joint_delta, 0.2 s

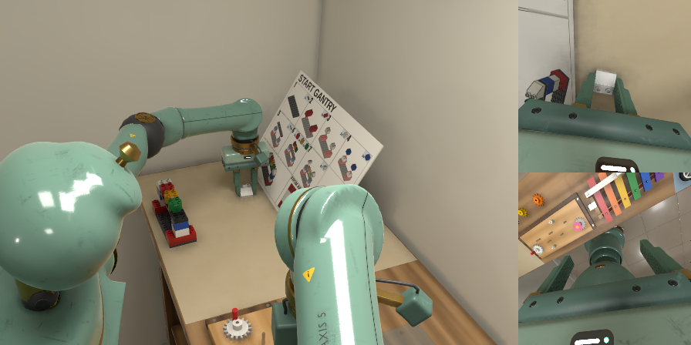R joints 138 27 -85 105 -99 126 -141, 403 -83 319, 0 0 -100, 0 -100 0, 110. L joints 99 82 -100 50 127 -93 -87, 397 727 20, 1 0 -100, -99 -15 -1, 30. Torso joints 215. Base. Camera 304 -441 821, 9 84 -54, 99 -10 1

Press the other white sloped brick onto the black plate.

L501498501497501497500471 B500500500
